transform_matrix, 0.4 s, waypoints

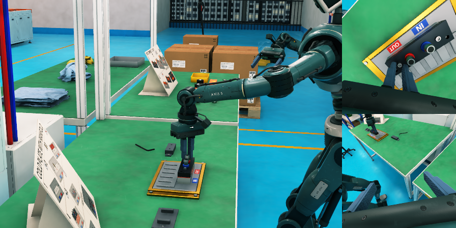R 365 -287 270, 29 77 -57, 94 -35 0, 110. L 446 536 72, -1 -1 -100, 58 81 -1, 15. Base. Camera -86 1964 626, 37 -89 -26, -92 -39 2
right matrix: 0.201 0.936 0.289 0.365 0.534 -0.352 0.768 -0.287 0.821 0.000 -0.571 0.270; gripper: 0.110
left matrix: -0.814 0.581 -0.007 0.446 0.581 0.814 -0.009 0.536 0.000 -0.011 -1.000 0.072; gripper: 0.015
base: 0.000 0.000 0.000

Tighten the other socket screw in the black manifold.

right matrix: 0.202 0.936 0.289 0.365 0.534 -0.352 0.769 -0.287 0.821 -0.001 -0.571 0.271
left matrix: -0.959 0.284 -0.008 0.447 0.284 0.959 -0.003 0.537 0.007 -0.005 -1.000 0.072
base: 0.000 0.001 -0.001
